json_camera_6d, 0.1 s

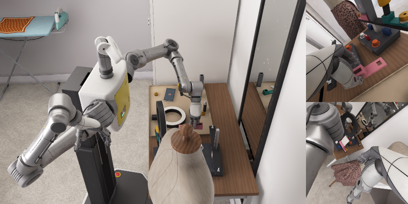R -246 167 1264, -5 88 48, 88 -19 43, 104, tips 9 -10 133, 25 112 135, 7 113 135, -11 113 131. L 243 139 1950, 3 76 64, 4 -65 76, 24, tips 15 -29 134, 26 -69 135, 7 -69 135, -11 -46 60. Base. Camera 1515, -4 -76 -65
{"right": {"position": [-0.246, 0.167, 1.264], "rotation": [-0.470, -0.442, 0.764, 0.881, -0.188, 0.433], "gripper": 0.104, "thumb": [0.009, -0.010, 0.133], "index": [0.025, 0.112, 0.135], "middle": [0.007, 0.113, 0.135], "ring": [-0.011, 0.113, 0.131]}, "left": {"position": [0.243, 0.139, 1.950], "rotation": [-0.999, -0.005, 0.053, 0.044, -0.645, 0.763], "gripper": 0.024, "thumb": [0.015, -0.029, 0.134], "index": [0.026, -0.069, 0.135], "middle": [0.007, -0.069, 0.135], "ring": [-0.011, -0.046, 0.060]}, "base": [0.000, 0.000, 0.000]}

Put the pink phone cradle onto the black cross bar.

{"right": {"position": [-0.246, 0.167, 1.264], "rotation": [-0.470, -0.443, 0.763, 0.881, -0.189, 0.433], "gripper": 0.104, "thumb": [0.009, -0.010, 0.133], "index": [0.025, 0.112, 0.135], "middle": [0.007, 0.113, 0.135], "ring": [-0.011, 0.113, 0.131]}, "left": {"position": [0.243, 0.136, 1.932], "rotation": [-0.978, -0.114, 0.176, 0.207, -0.637, 0.743], "gripper": 0.010, "thumb": [0.016, -0.051, 0.127], "index": [0.024, -0.058, 0.132], "middle": [0.006, -0.060, 0.131], "ring": [-0.011, -0.045, 0.061]}, "base": [0.000, 0.000, 0.000]}
